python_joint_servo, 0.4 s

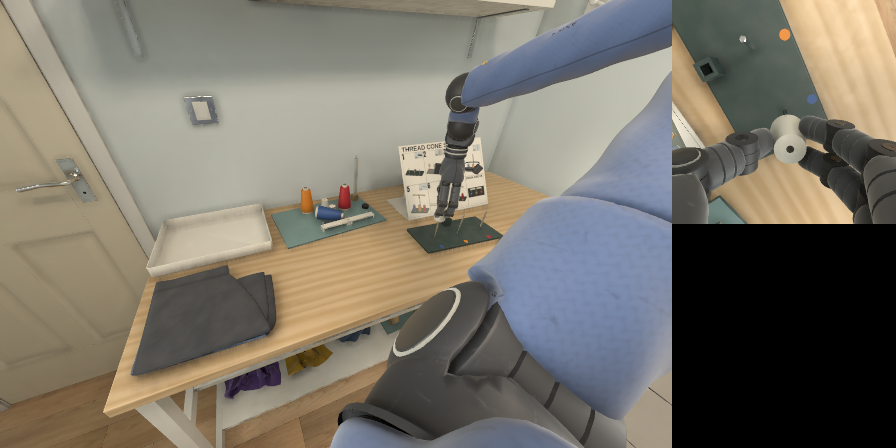R joints 28 135 -54 111 -61 30 -28, 267 -851 915, -2 2 -100, -44 90 3, 20, tips 0 -20 176, 15 22 178, -15 23 178. Torso joints 489. Base. Head -52 33. Camera 106 -78 1325, 52 -65 -55, -78 -62 0
arm.servo_j([0.482, 2.354, -0.941, 1.943, -1.060, 0.532, -0.497])
arm.gripper.move(0.020)
arm.move_thumb(0.000, -0.020, 0.176)
arm.move_index(0.015, 0.022, 0.178)
arm.move_middle(-0.015, 0.023, 0.178)
torso.move(0.489)
base.move(0.000, 0.000, 0.000)
head.move(-0.901, 0.580)

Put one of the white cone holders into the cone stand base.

arm.servo_j([0.482, 2.346, -0.948, 1.944, -1.056, 0.522, -0.493])
arm.gripper.move(0.005)
arm.move_thumb(0.000, -0.011, 0.173)
arm.move_index(0.015, 0.014, 0.175)
arm.move_middle(-0.015, 0.015, 0.175)
head.move(-0.898, 0.580)
